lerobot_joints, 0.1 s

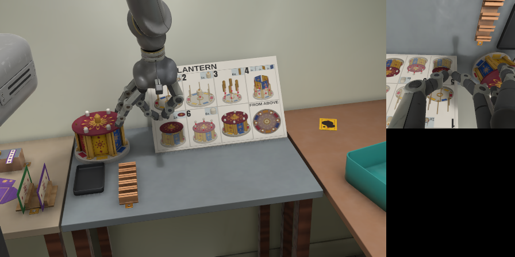R joints 24 64 5 91 3 17 -134, 649 -180 133, 21 4 -98, -20 98 0, 5, tips 0 -16 176, 30 110 167, 0 12 178, -30 110 168. Torso joints 903. Camera -506 -407 688, 88 11 -46, 9 -99 -6
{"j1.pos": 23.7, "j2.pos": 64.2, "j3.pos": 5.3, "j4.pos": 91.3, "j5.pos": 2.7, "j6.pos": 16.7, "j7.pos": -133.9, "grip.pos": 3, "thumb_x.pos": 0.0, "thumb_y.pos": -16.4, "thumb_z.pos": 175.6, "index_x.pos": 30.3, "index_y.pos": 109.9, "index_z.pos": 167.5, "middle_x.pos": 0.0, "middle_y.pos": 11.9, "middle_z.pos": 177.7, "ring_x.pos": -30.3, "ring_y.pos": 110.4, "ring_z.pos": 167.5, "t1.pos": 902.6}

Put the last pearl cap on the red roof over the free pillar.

{"j1.pos": 16.8, "j2.pos": 61.3, "j3.pos": 3.6, "j4.pos": 95.5, "j5.pos": 7.3, "j6.pos": 15.1, "j7.pos": -132.1, "grip.pos": 0, "thumb_x.pos": 0.0, "thumb_y.pos": -11.4, "thumb_z.pos": 173.9, "index_x.pos": 30.3, "index_y.pos": 110.0, "index_z.pos": 167.4, "middle_x.pos": 0.0, "middle_y.pos": 5.1, "middle_z.pos": 174.8, "ring_x.pos": -30.3, "ring_y.pos": 110.7, "ring_z.pos": 168.1, "t1.pos": 903.2}
